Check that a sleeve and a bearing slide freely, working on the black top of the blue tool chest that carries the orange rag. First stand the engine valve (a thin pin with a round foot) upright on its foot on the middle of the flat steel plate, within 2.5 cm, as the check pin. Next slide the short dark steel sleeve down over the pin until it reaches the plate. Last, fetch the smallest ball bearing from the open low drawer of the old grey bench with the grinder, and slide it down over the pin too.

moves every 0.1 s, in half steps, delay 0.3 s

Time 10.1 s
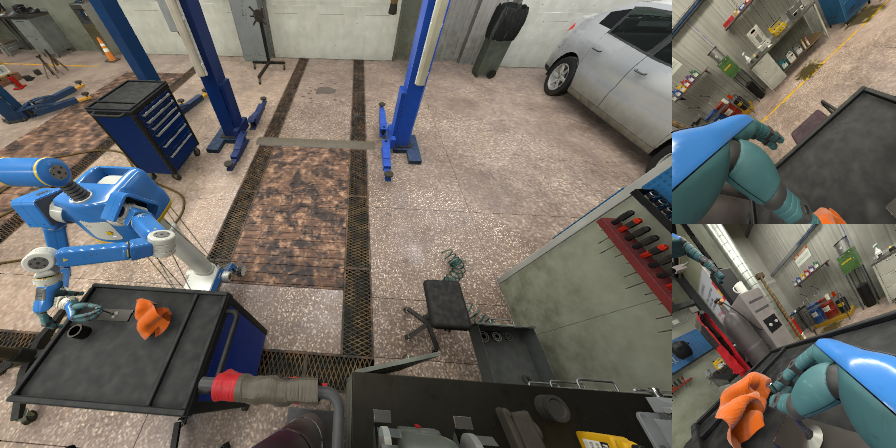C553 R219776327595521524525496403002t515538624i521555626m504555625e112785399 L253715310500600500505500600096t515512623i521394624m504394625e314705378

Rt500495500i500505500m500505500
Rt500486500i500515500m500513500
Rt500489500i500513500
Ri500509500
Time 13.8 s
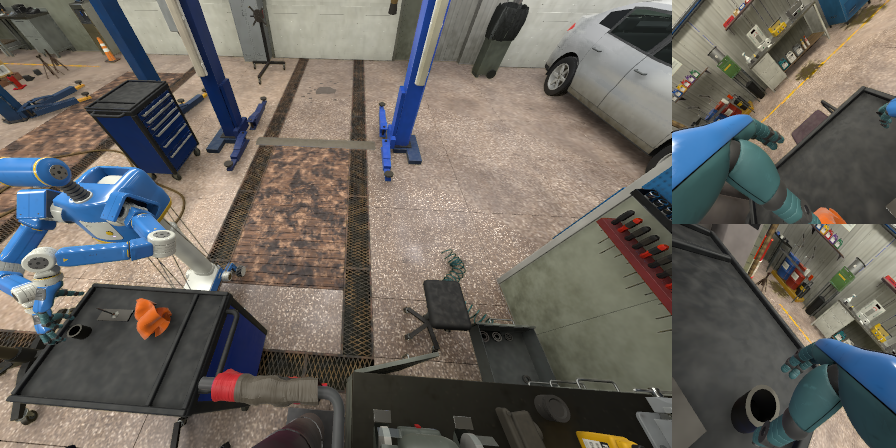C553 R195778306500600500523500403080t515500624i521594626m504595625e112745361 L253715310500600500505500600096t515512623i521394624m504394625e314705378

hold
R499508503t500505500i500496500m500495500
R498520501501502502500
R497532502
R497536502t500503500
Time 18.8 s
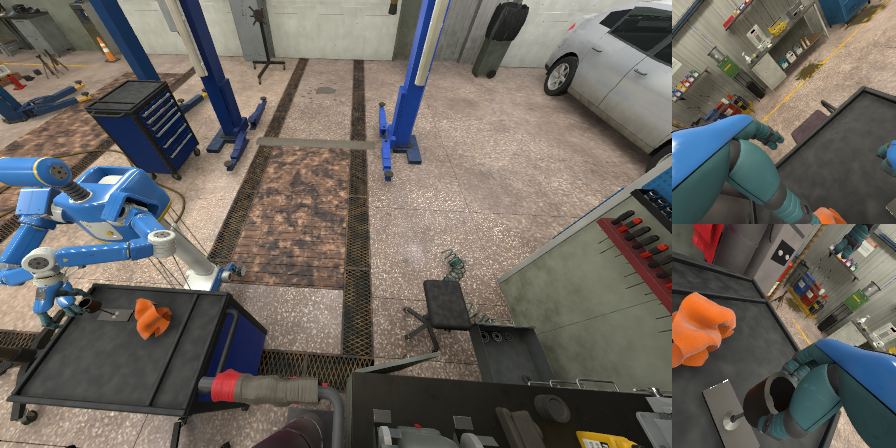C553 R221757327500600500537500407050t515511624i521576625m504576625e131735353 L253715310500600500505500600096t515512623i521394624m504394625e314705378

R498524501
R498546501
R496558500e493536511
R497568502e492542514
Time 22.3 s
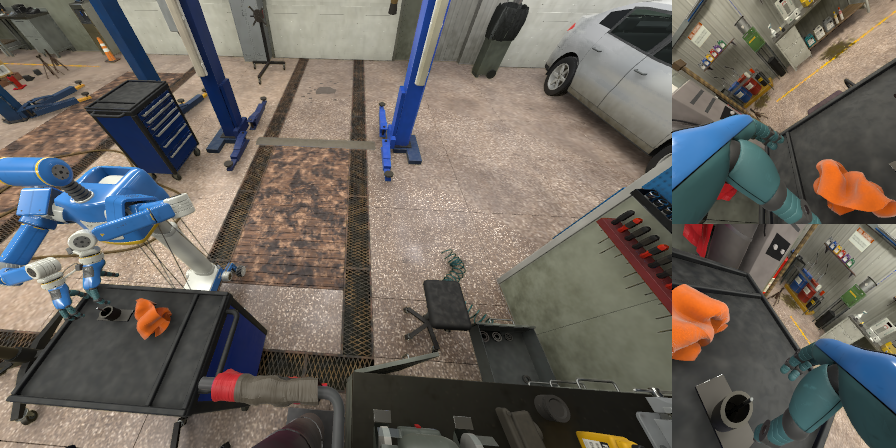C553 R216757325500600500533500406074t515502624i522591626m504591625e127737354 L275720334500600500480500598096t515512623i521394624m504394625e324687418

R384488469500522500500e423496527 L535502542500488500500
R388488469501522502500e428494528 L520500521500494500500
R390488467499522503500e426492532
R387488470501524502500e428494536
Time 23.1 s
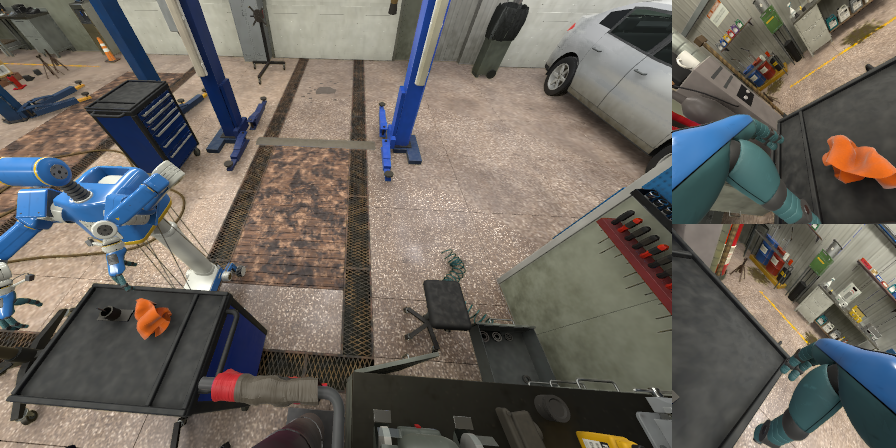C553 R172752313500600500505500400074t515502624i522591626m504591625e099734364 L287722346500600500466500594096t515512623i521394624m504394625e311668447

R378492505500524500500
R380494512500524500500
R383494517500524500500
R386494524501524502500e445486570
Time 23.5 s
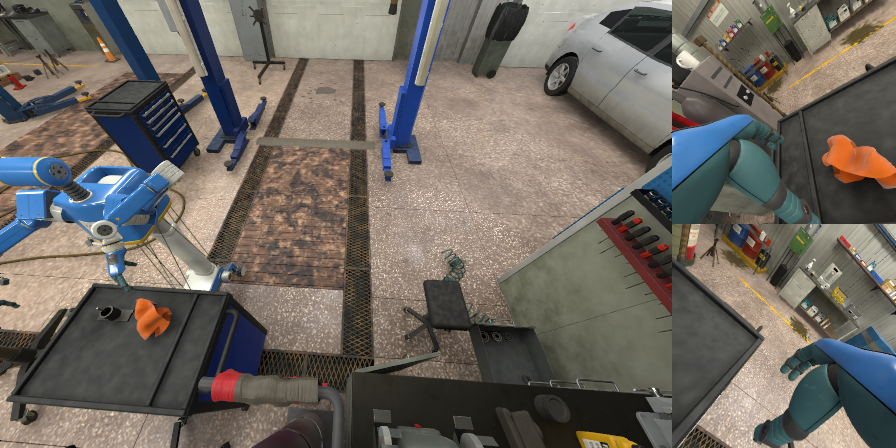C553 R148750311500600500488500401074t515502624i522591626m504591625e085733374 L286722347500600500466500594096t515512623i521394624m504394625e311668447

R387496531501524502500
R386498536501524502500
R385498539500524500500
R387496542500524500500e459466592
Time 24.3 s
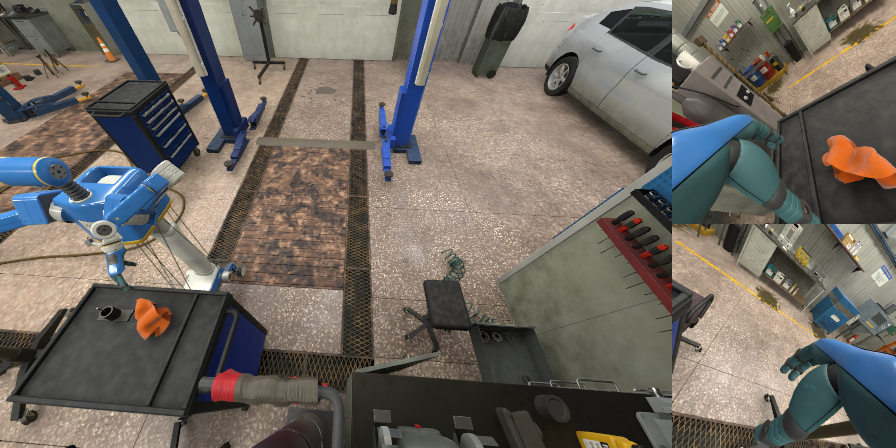C553 R102749322500600500456500410074t515502624i522591626m504591625e063724406 L286722347500600500466500594096t515512623i521394624m504394625e311668447

R414496570501524502500e491496591
R417498575501524502500e495538583
R416500581501524502500
R416500588501526502500
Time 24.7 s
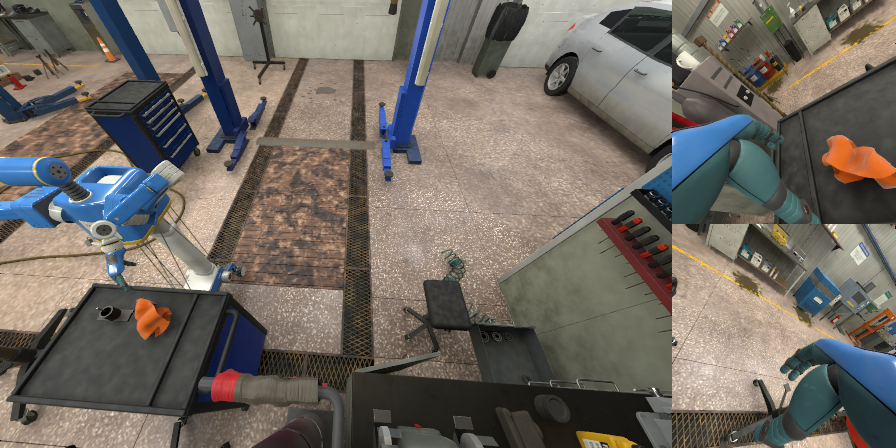C553 R084749333501600499443500418074t515502624i522591626m504591625e058715426 L286722347500600500466500594096t515512623i521394624m504394625e311668447

R419498593501528502500
R422500598501528502500
R424500597503526501500
R428500592502526499500
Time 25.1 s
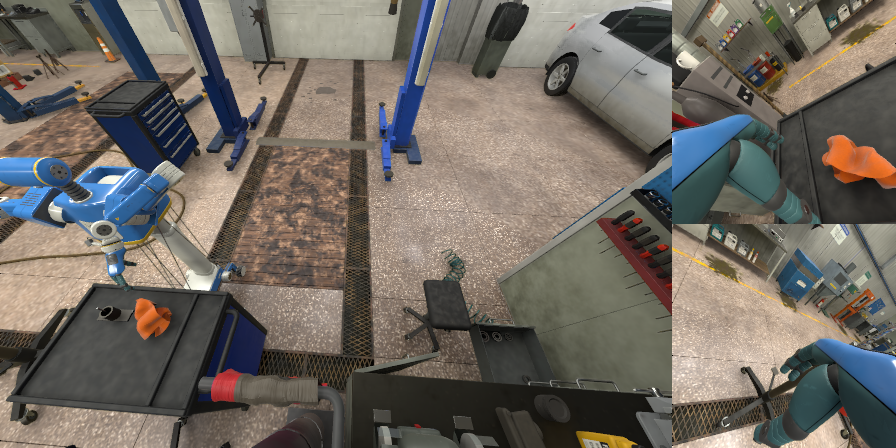C553 R066749350500600499429500430074t515502624i522591626m504591625e058725442 L286722346500600500466500594096t515512623i521394624m504394625e311669447

R432500587502524499500
R448500568501518502500
R464500548501512502500
R483500525501508502500
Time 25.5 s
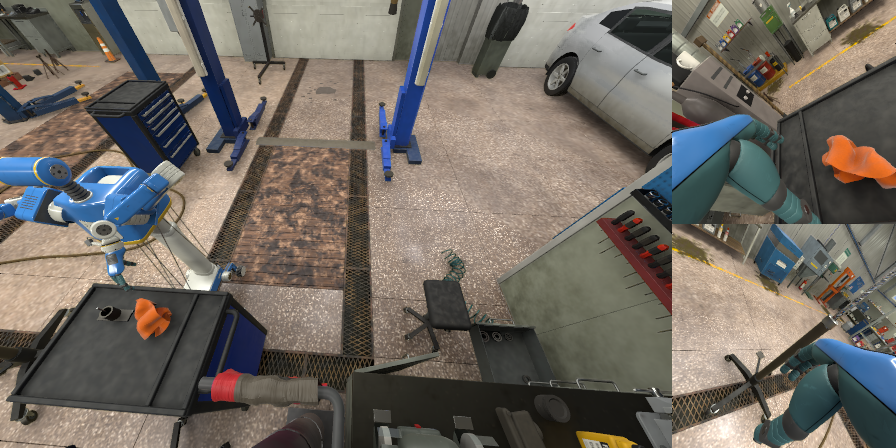C553 R051749368501600499417500444074t515502624i522591626m504591625e062735457 L286722347500600500466500594096t515512623i521394624m504394625e311669447

hold
hold
hold
hold
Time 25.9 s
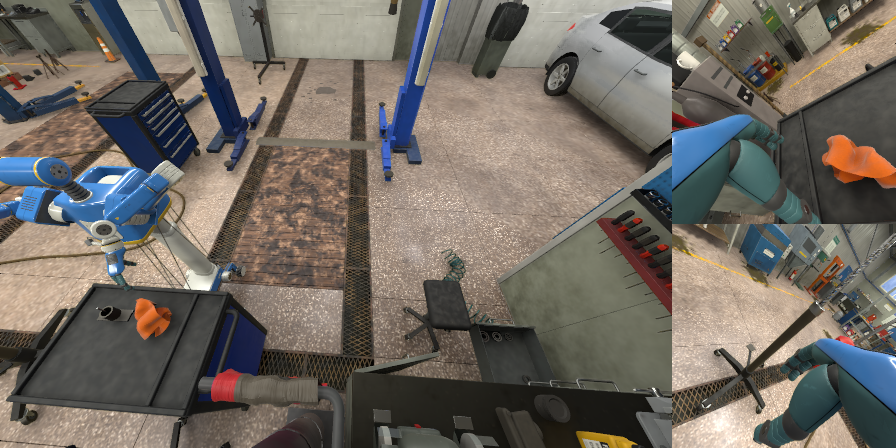C553 R044749377500600499413500450074t515502624i522591626m504591625e066739464 L286722347500600500466500594096t515512623i521394624m504394625e311669447

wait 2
R504498502 L502496503
R506498501 L502496503
hold
L502498503
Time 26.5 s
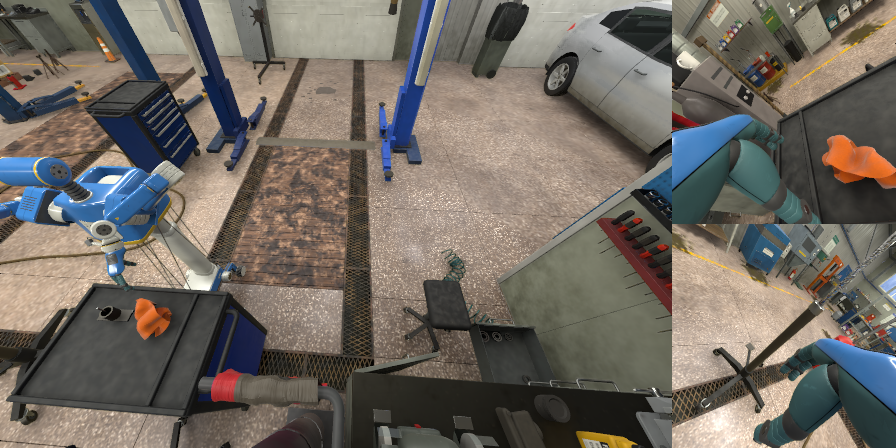C553 R044750377500600500413500450074t515502624i522591626m504591625e066739464 L286722347500600500466500594096t515512623i521394624m504394625e311669447

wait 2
B498501501
B489505508
B475511518
B462517527
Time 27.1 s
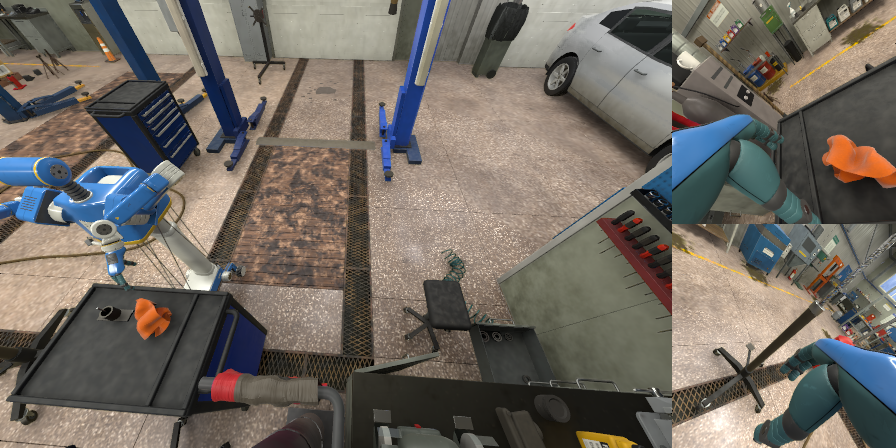C553 R045750376500600500413500450074t515502624i522591626m504591625e066739464 L286722347500600500466500594096t515512623i521394624m504394625e311669447

B455520532
B455521532
B462518527
B475511518
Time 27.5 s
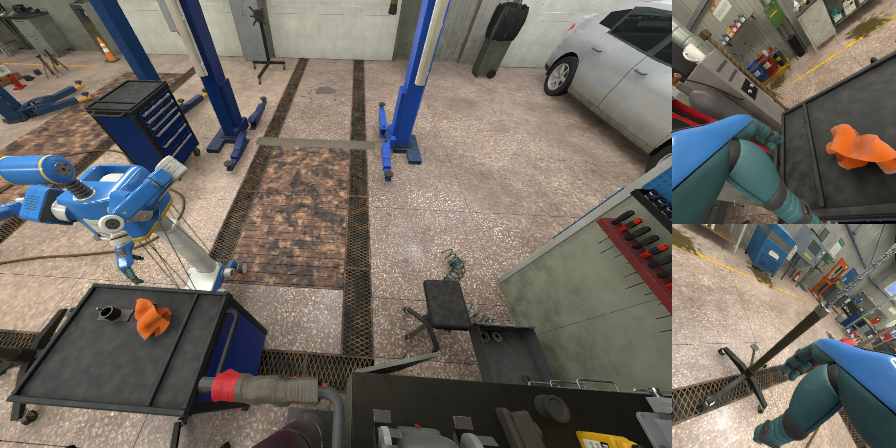C553 R051751376500600501416501446074t515502624i522591626m504591625e069739467 L293722358501600501461499592096t515512623i521394624m504394625e315669462

hold
B499502502
B502505501
B502510503
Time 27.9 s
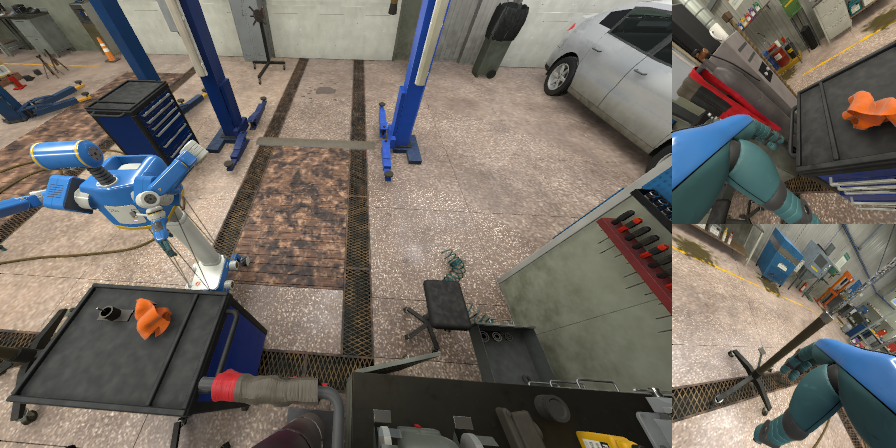C553 R069747387499600499420498440074t515502624i522591626m504591625e077739472 L313721387499600499454501589096t515512623i521394624m504394625e322669487

B502515505
B501521507
B501525508
B502528510
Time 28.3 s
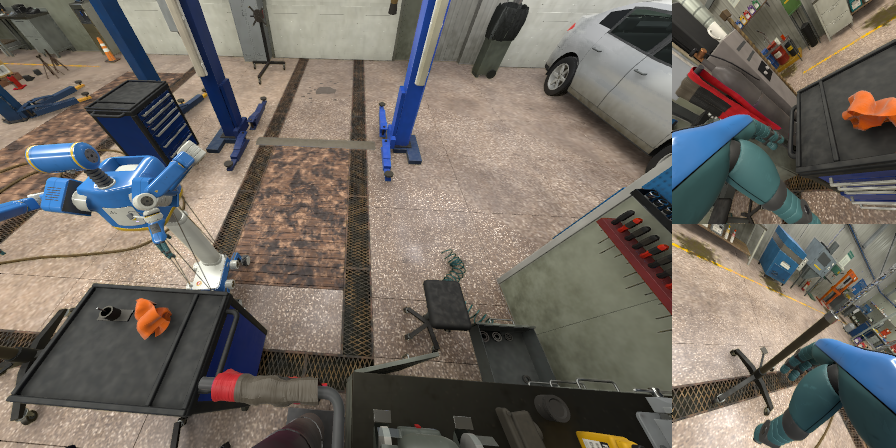C553 R068751381500600500420501440074t515502624i522591626m504591625e079739472 L310722383501600501454500589096t515512623i521394624m504394625e324669488

B503531511
B503535512
B503538514
B503542515
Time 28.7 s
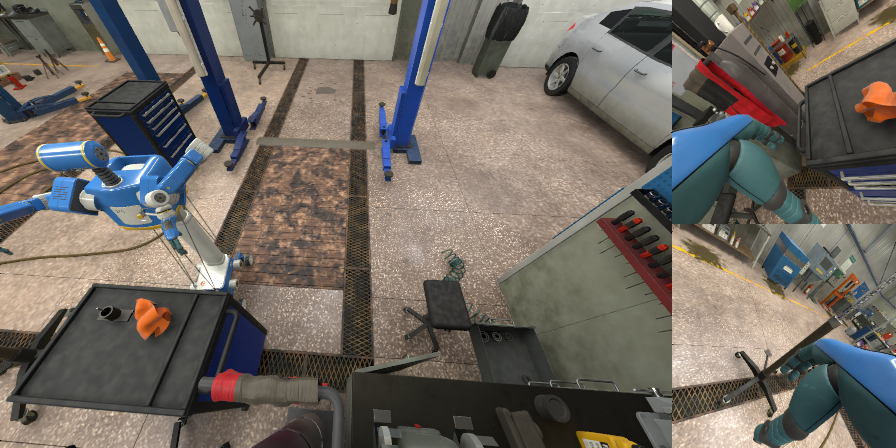C553 R082749380500600499422499438074t515502624i522591626m504591625e088739468 L325722388500600500452500587096t515512623i521394624m504394625e333669491

B503545516
B503549518
B503553519
B504556520
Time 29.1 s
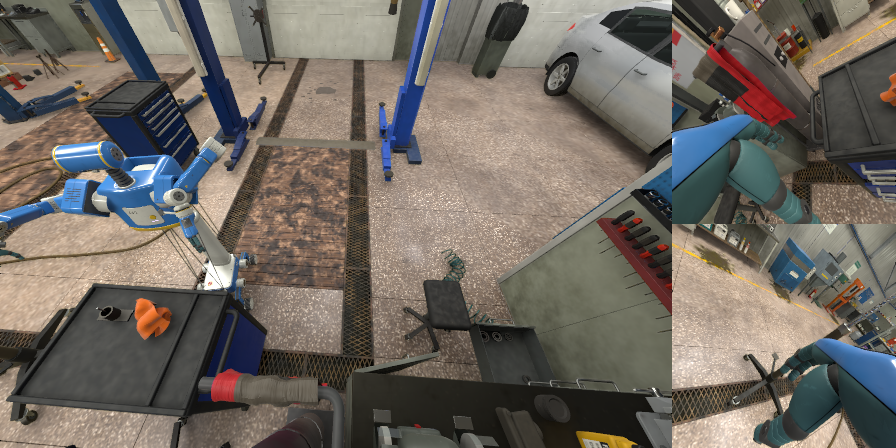C553 R101750374500600500424500434074t515502624i522591626m504591625e105739464 L343722392500600500448500585096t515512623i521394624m504394625e349669496

B504558520
B504561522
B504564523
B504565523
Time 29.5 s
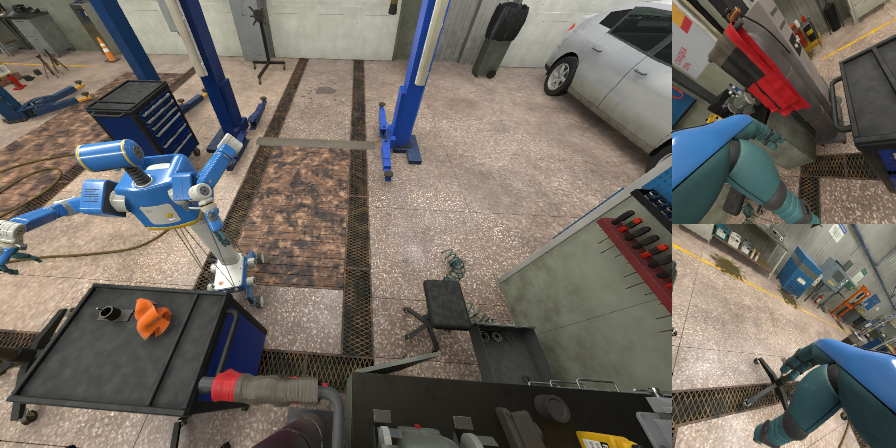C553 R129750369500600500428500430074t515502624i522591626m504591625e128739459 L370722400500600500443500582096t515512623i521394624m504394625e370669504

B505568524
B505569525
B504572526
B504573526
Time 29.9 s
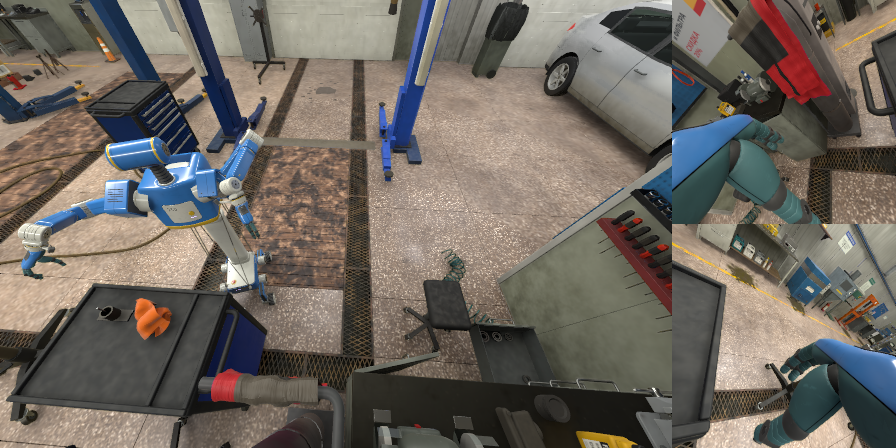C553 R163750365500600500433500426074t515502624i522591626m504591625e156739454 L402722412500600500438500579096t515512623i521394624m504394625e394669516

B505574526
B505576527
B504577527
B504577527
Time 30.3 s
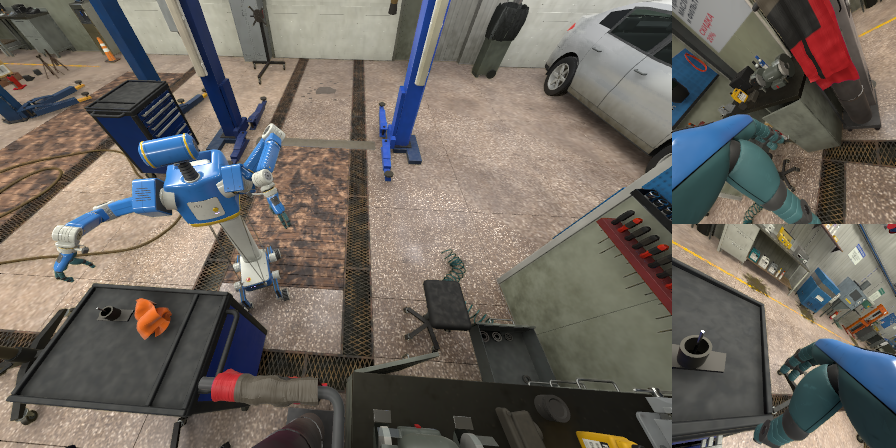C553 R202750363500600500439500421074t515502624i522591626m504591625e188739451 L436722427500600500432500574096t515512623i521394624m504394625e421669530

B505577528
B505578528
R500496504 B505578528
B505578528
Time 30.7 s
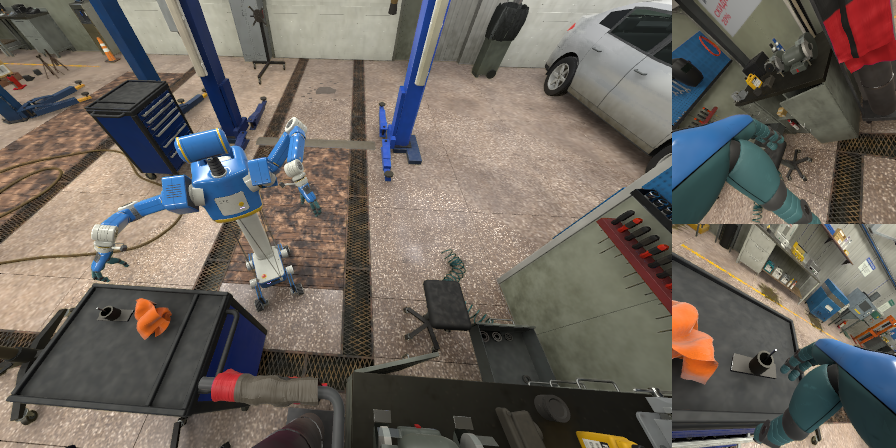C553 R244750364500600500445500416074t515502624i522591626m504591625e222739451 L472722447500600500427500568096t515512623i521394624m504394625e448669548

B505577528
B504576527
B504575527
B505575526
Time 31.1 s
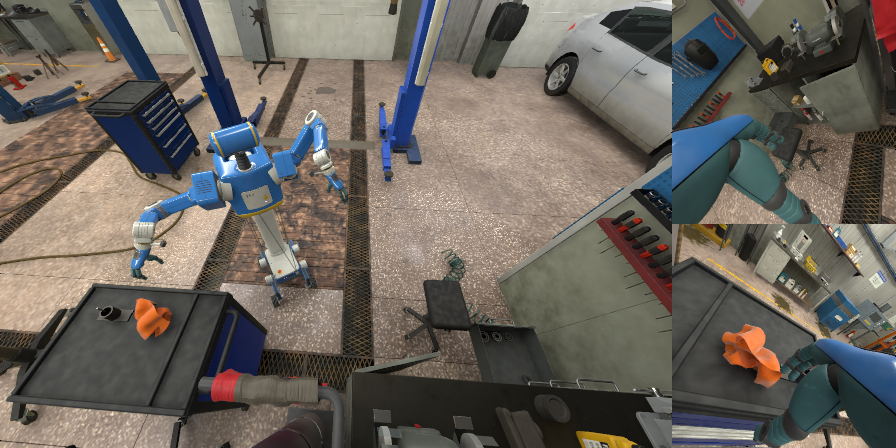C553 R281750367500600500452500413074t515502624i522591626m504591625e258739453 L502722467500600500422500562096t515512623i521394624m504394625e475669569

B505573526
B504571525
B504569524
B504566524
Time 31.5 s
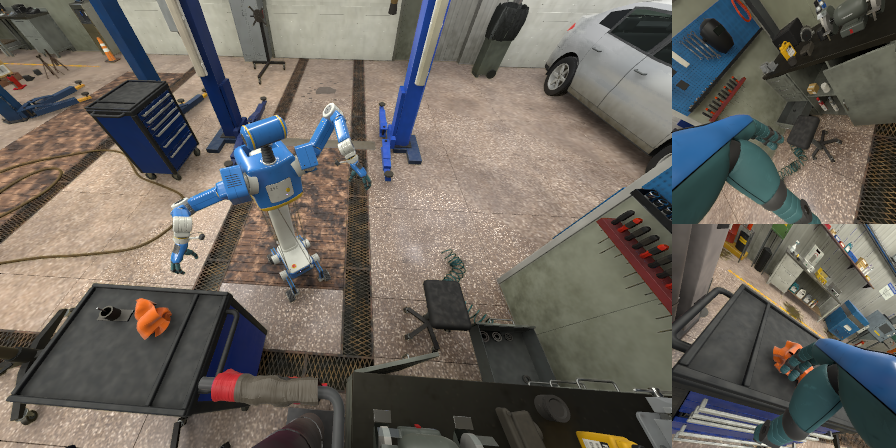C553 R327750376500600500460500409074t515502624i522591626m504591625e291739458 L538722495500600500417500555096t515512623i521394624m504394625e498669591

B504565524
L497496502 B504562522
B504561521
B504557520
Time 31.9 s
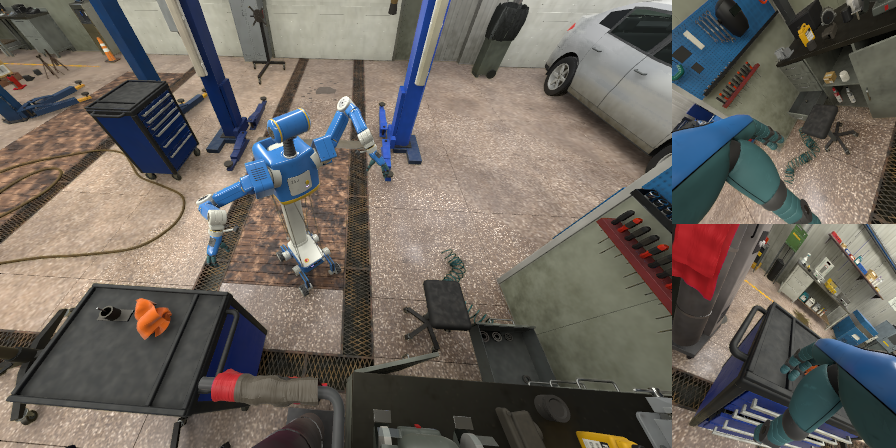C553 R364749386500600500466500406074t515502624i522591626m504591625e322739466 L566722521500600500413500549096t515512623i521394624m504394625e519669613

B504555520
B504550518
B503547517
B503545516
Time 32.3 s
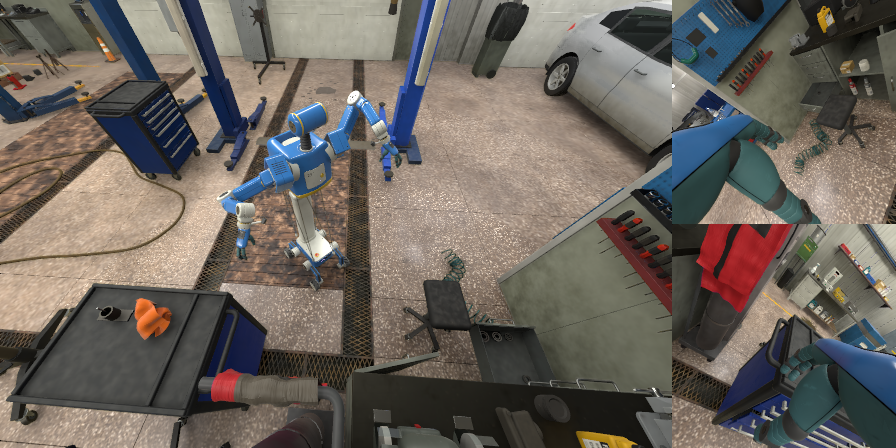C553 R395749397500600500473500404074t515502624i522591626m504591625e348739474 L588722544500600500410500543096t515512623i521394624m504394625e535669634

B503541515
B503538513
B502534512
B502530511
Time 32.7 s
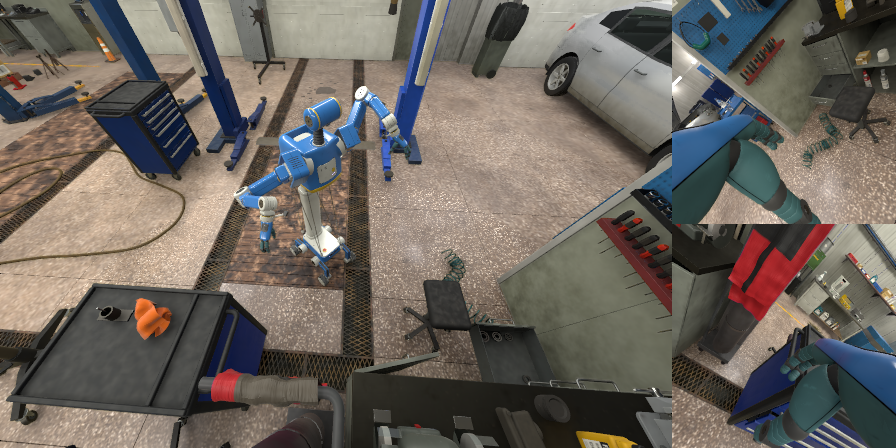C553 R419749407500600499477499403074t515502624i522591626m504591625e369739481 L605722564500600500408500539096t515512623i521394624m504394625e547669650

B502526510
B502522508
B501517506
B501513504
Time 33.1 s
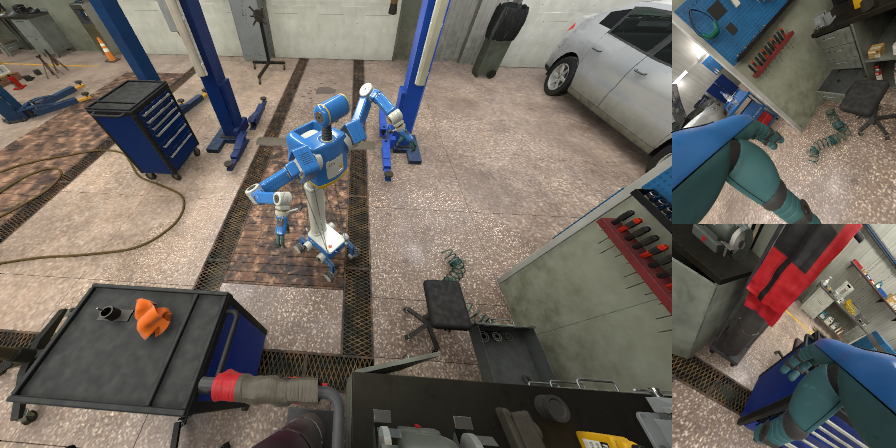C553 R437749415500600499481499402074t515502624i522591626m504591625e383739487 L616722579500600500406500535096t515512623i521394624m504394625e555669663

B501509503
B501505502
B501502501
B503503502
